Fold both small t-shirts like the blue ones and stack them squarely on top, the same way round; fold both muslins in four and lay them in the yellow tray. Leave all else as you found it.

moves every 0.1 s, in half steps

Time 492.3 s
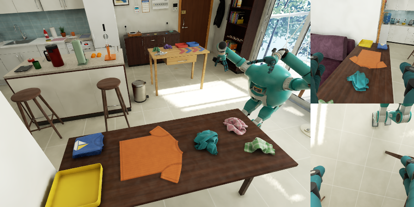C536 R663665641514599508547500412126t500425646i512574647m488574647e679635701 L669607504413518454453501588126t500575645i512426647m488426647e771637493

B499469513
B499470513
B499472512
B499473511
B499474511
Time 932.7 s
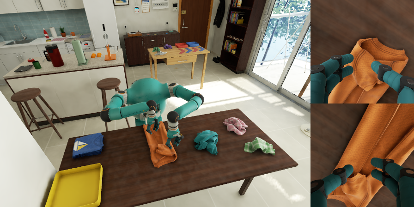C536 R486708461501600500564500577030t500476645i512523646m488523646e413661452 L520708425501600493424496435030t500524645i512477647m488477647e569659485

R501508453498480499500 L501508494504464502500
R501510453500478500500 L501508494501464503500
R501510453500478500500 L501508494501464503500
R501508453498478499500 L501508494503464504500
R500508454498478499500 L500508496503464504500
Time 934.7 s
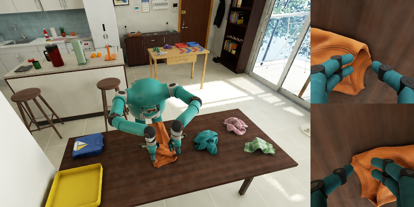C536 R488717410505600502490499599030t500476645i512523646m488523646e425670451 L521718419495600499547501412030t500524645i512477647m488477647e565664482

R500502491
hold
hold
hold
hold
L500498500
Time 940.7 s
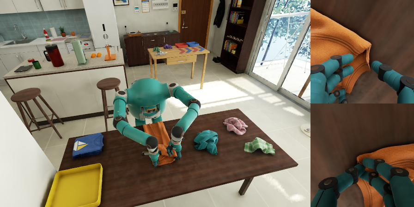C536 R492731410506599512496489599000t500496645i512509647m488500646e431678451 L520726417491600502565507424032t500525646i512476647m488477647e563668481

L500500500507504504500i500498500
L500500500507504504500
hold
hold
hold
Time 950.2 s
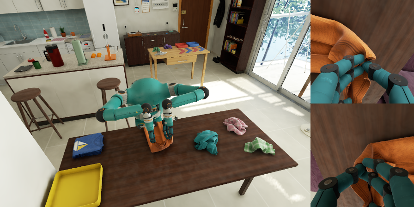C536 R487703434514594469489533594000t500496645i512509647m488500646e405661454 L513704441502594466551470420000t500508646i512496647m488496648e579650495

B466500501
L498496508 B453500501
B446500501
B445499501
B450499501
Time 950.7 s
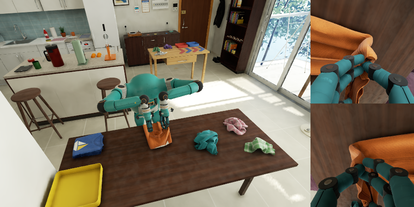C536 R482702461514594468489533594000t500496645i512509647m488500646e400661477 L508703468502594466552470420000t500508646i512496647m488496648e574651519

B459500501
B473500500
B489500500
hold
hold
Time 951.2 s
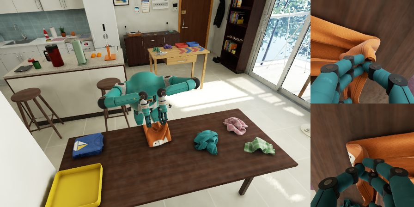C536 R480703470514594468489533594000t500496645i512509647m488500646e398661490 L506704476502594466552470420000t500508646i512496647m488496648e572651531

hold
hold
hold
hold
R500500500
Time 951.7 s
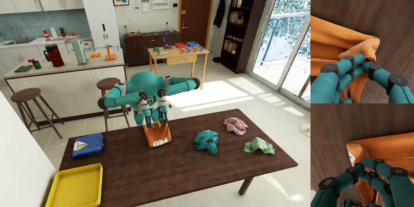C536 R480703470514594468489533594000t500496645i512509647m488500646e398661489 L506703476502594466552470420000t500508646i512496647m488496648e572651531

hold
hold
hold
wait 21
R497512510489500499500 L499514506490502497500
R495526522480498498500 L499528511481504494500
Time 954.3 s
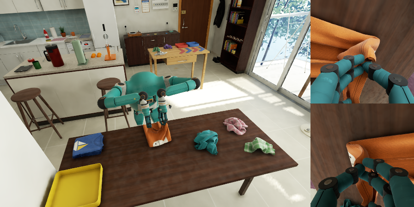C536 R479704471515592464489538592000t500496645i512509647m488500646e397662489 L506705477503592461551465421000t500508646i512496647m488496648e572651531

R492530527477498496500 L497534514477504492500
R493528526479498497500 L496530511479504493500
R496518516488500498500 L498520508
L500508504496502500500
L500500500
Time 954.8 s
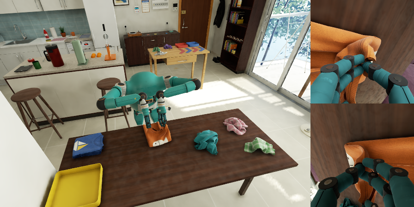C536 R478709475517586453489549586000t500496645i512508647m488500646e395664490 L505711479505586450547454425000t500508646i512496647m488496648e573653532

R500500500500500500500
hold
hold
hold
B494500500
B480500500
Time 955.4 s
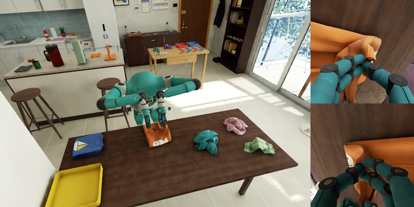C536 R478709476517587453489549587000t500496645i512508647m488500646e395664490 L505711480505587450547454425000t500508646i512496647m488496648e573653532

B465500499
B457500499
B460501499
B474501500
hold
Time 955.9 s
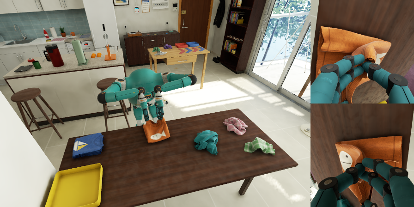C536 R474708495517586452490550586000t500496645i512508647m488500646e391664509 L501710499505586450547453425000t500508646i512496647m488496648e570653550

hold
hold
hold
hold
hold
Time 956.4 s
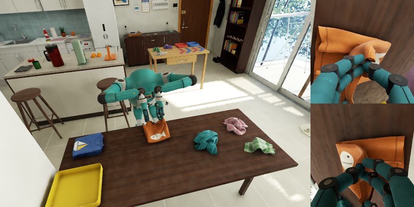C536 R474709494517586453489549586000t500496645i512508647m488500646e391664508 L501710498505586450547454425000t500508646i512496647m488496648e570653550

hold
hold
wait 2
R497518514485500499500 L500518509487502495500
R493536530470498497500 L497536519472504489500
R492544539466496495500 L495542525466504488500
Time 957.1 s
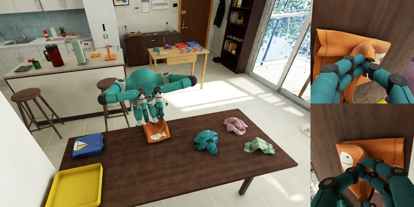C536 R473713497518581444490559580000t500496645i512508647m488500646e391666508 L501714499507581442544445429000t500508646i512496647m488496648e569655549

R493542537466496495500 L495540522467504489500
R493538533471498495500 L497538519471504491500
R494532527475500495500 L496532516476504494500
R498524517481500497500 L499522511482502495500e485516485
R498518512488500498500 L498516508489500496500e484510487
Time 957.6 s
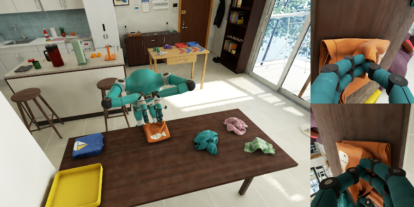C536 R472721504523563426492577563000t500498644i512503645m488501646e397674506 L500723504510564424537426444000t500508646i512496647m488496648e566662544

R507514513489496499500e513562498 L499512506490500497500
R510514515490494497500e501638510 L499512506490500497500
R496514507494502499500e494664524 L500510504492500498500
R488510500e493604521 L498508504496500498500
R494502499
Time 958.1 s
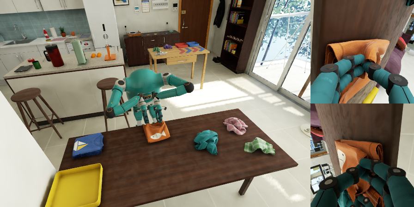C536 R472724506524558422493581558000t500498644i512503645m488501646e397701509 L500725505512558419535422449000t500508646i512496647m488496648e563666542

hold
R500500500498502499500 L501498498
hold
R500502500500500500500
hold
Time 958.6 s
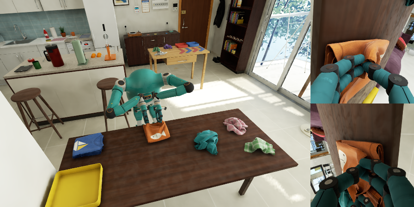C536 R472724506524557421493582557000t500498644i512503645m488501646e398702509 L500725505512558419535421449000t500508646i512496647m488496648e563665542

L499502502498502499500
L501506507495504493500
L501508514491506488500
L501508514490508485500
L502508513491506488500
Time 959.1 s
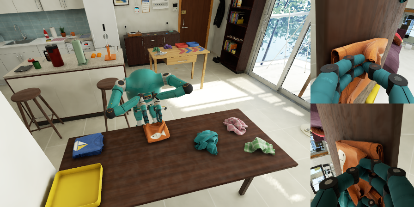C536 R472724506524557422493582558000t500498644i512503645m488501646e397702509 L500726507512551415526416453000t500508646i512496647m488496648e560667540

L502504508495504493500
hold
L500500500
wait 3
L499498502t500490495i500507496m500508496
Lt500501497i500497498m500497498
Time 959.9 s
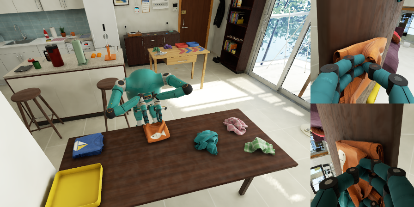C536 R472724506524557422493582558000t500498644i512503645m488501646e397702509 L500727508512550414524415454000t500508646i512496647m488495647e559668540

L499498502t500510499i500487499m500488499
L499498502t500512500i500485500m500486500
L499496502t500512501i500487501m500487501
Lt500506500m500493500
Lt500502500i500498500
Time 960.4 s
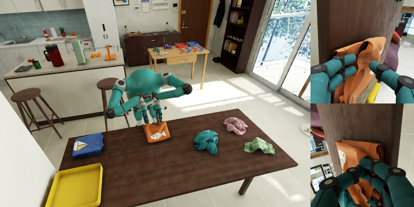C536 R472724506524557422493582558000t500498644i512503645m488501646e397702509 L500726508512550414524415454022t500521645i512481647m488481646e559668539

hold
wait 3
B491500500
B478500499
B470500499
B473500499
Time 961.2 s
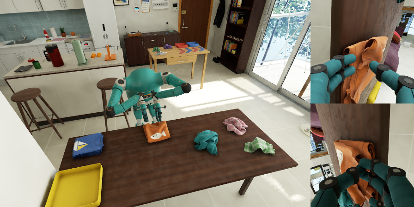C536 R470724513524557421494582558000t500498644i512503645m488501646e396702516 L498726516512550414523415454022t500521646i512481646m488481646e558668547

B486500500
hold
Rt500503499i500499500m500499499
L501502498
Ri500499500
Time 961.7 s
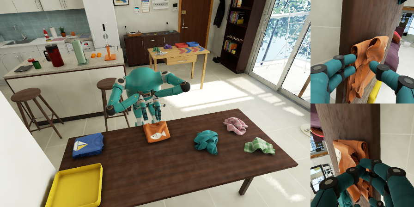C536 R469724516523557422494581558000t500497645i512504645m488502646e395702520 L498726519512550414524415454022t500521646i512481646m488481646e557668550

Rt500500499i500501501m500501500
Rt500498500i500502501m500502500
hold
Rt500500499i500501500m500501500
Ri500500499
hold
R501498498 L500498500502500501500
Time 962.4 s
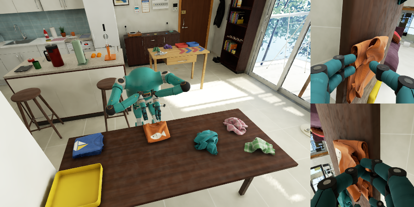C536 R469724516523557421494582558000t500496644i512505645m488502646e395702520 L498726519512550414523415454022t500521646i512481646m488481646e557668550

R500490496508500502500e497484496 L501488498510502499500e507470508
R500480491514500503500e495468493 L500476496519504499500e515450518
R501476489516500504500e493460492 L498472495522504501500e523448524
R503476490516498504500e490458492 L500472496525504500500
R501476489518498505500e494456494 L500470496525504500500
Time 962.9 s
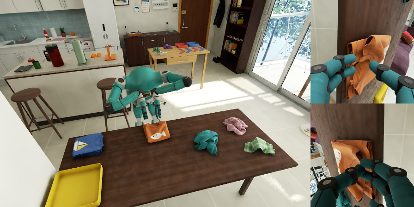C536 R469720515522566428491575566000t500496644i512505645m488502646e394694518 L498721518510563423522423440022t500520646i512481646m488481646e561657555

R501476489518500505500t500499500e492460493 L500470496523504499500
R501476489516500504500m500502500e493462496 L500472496523504499500
R503476490517500502500e492464498 L498474495522504501500
Re492476498 L499484497513502501500
R499496497
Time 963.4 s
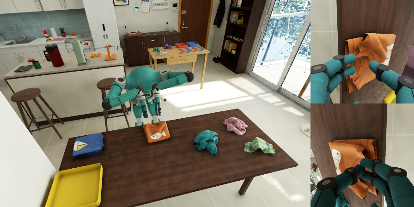C536 R470714513520576439488564576000t500496644i512505645m488503645e392684517 L497714518508576436519435426022t500520646i512481646m488481646e565649560

Rm500502501 L500500500
Rt500499500 L500500500500500500500
L500500500 B499500500
B490501500
B475502500
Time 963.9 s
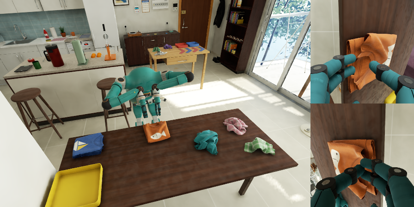C536 R469715514520577439488564576000t500495644i512505645m488503645e392684519 L497715519508577436519436425022t500520646i512481646m488481646e565649562

B461503500
R500494509 B454504499
B457504499
B469503500
B487501500
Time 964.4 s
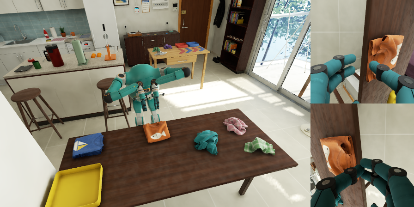C536 R467714536520576438488565575000t500495644i512505645m488504646e389684540 L494714541508576436519435426022t500520646i512481646m488481646e562649582

hold
hold
hold
hold
hold
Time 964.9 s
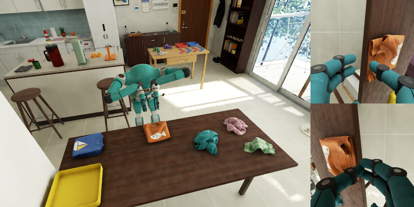C536 R467714535520576438488564576000t500495644i512505645m488504646e389684540 L494714540508576436519436426022t500520646i512481646m488481646e562650582

hold
hold
hold
R505498462510498503500e483470502 L510496465511502501500
R508496422519498506500t500496501i500503501m500505501e476462503 L520494426521502503500
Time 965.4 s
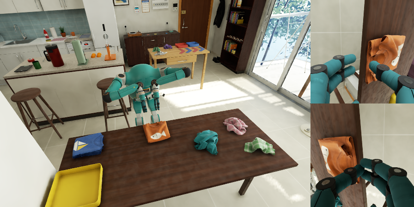C536 R468714529519579442487561578000t500495644i512505645m488504646e388682540 L496714535507580440519440423022t500520646i512481646m488481646e563650583

R509492405524498506500t500488501i500509501m500512501e483476502 L524494411525502505500
R511494406525496505500t500483501i500513501m500516501e504488500 L525494413525502505500
R512492408524496506500i500512501 L525492413525504505500
R510496412522498505500 L521494416522504505500
R511506426520498504500t500498500 L517506427520502504500
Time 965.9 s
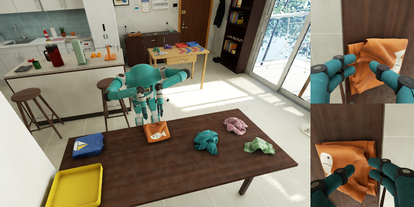C536 R471713506515591462482540590024t500478645i512518647m488520647e390678539 L502713512503591460519460410022t500520646i512481646m488481646e561652581

R510516440519500503500i500501500m500501500 L514516441519500503500
R511522447516500504500t500501501 L511520447517500502500
R509524446516500504500m500499500 L511522447517500502500
R509522446517500502500 L511522447516500504500
R508522452517500502500t500501500 L511524451516500504500
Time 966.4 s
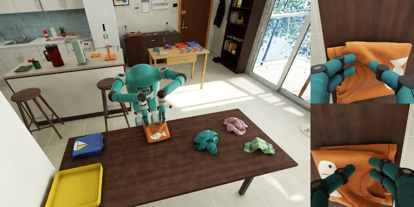C536 R474719491512597479480523595023t500479646i512519647m488520647e401678538 L505719498500597476520477405022t500520646i512481646m488481646e552659573

R505524471 L507524470
R500528491502500501500 L503526490
R500528500 L500526500
R502526501 L500528500500500500500
R500528500 L500530500
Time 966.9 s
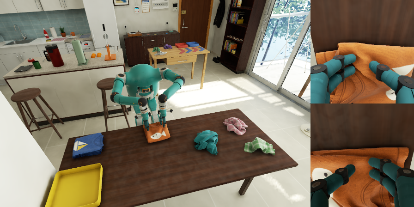C536 R474726489511598481480521596023t500479646i512519647m488519647e405681539 L506726495499598479520479404022t500520646i512481646m488481646e548664570

R500528500 L500526500
R500516500 L500516500
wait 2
Ri500502501
Lm500500501
hold
Li500499501
Ri500502501 L501502498
Rm500500499
Ri500503501
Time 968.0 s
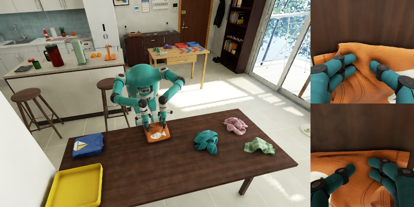C536 R474729489511598481480521596022t500479646i512518646m488519646e405683539 L506729495499598479520479404022t500520646i512481647m488481647e548666570

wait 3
Rm500500501
Ri500503501 Li500500499
R500504500 L500504500m500500499
Ri500504501 L501508498
hold
L500504500m500499500
Li500499501m500498501
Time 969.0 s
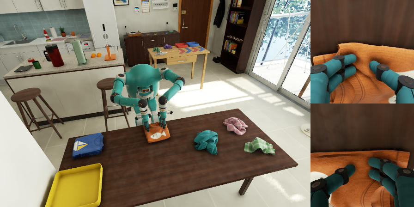C536 R474729489511597481480521596022t500479646i512519646m488519647e405683539 L506730495499598479520479404022t500521646i512482646m488482646e548666570

hold
Lt500499500
Ri500504501m500501501 Li500498501
Lt500501500i500496501m500496501
R499504502 L499502502500498500500t500511500i500487501m500487501
R497504505 L498502508502494501500t500513500i500485501m500485501
R498506508m500501500 L496502511502494501500t500509500i500485500m500484501
R498504508i500504501 L497504514504494502500i500488500m500487501
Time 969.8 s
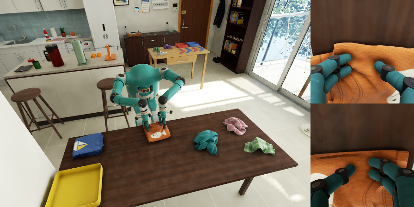C536 R474729490512597481480521596022t500479646i512519646m488518647e404684539 L505729497499598479523480405041t500530646i512472647m488472646e549666570

R498504508 L497506514504494502500
R497504510 L495506513504492502500m500493500
R497504510m500502500 L495504513504492502500t500497500i500502500m500501500
R496504507 L495504513502494501500t500493498i500506499m500506499e504492502
R496504511 L496504516502496501500t500490498i500509499m500510499e507490504
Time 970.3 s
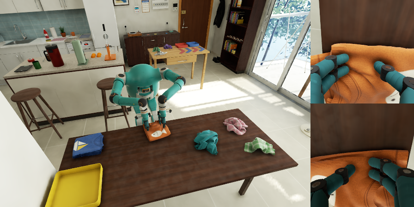C536 R474729492512597481480521596022t500479646i512519646m488519646e402684539 L504730500498598481529483406040t500528645i512471646m488471646e550665571

R495504518 L497504519i500507499
R496504520m500502501 L496502520t500496499m500503500
R496504520i500505502 L496502520t500499501i500501501m500501501
R496504520 L497500519t500501501
R495504522 L497500519m500499501
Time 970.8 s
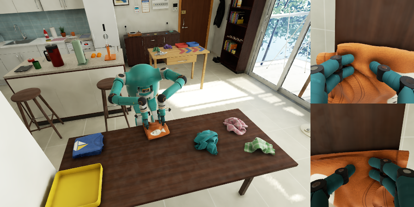C536 R473729497511597481480521596022t500479646i512519647m488519646e399684539 L503730505498598482530483406026t500521644i512478645m488479645e553663572

R495504522 L496502520
R496504520 L496502520
R496504520 L496502520t500501501
R496504520 L497502519
R496504516 L497502514
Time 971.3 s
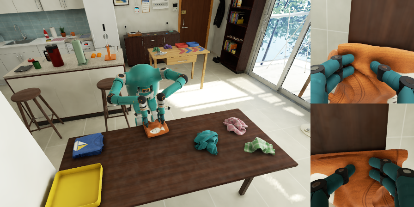C536 R472729502512597481480521596023t500479646i512519647m488519647e396685539 L502730511498598482530483406027t500522645i512478646m488479645e556662574

hold
hold
hold
hold
Ri500504501
